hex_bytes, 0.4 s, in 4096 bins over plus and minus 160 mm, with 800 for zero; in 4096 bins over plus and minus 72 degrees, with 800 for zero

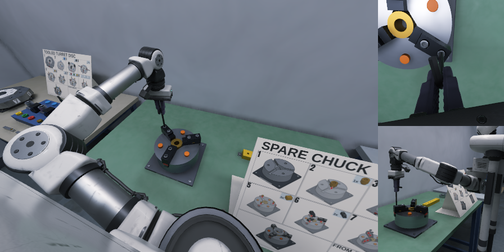R -128 357 466, 0 100 0, -99 0 10, 8. Base. Camera 614, 0 70 72, 100 0 0

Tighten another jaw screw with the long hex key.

7F281C8048017F8D2EFFF800800800
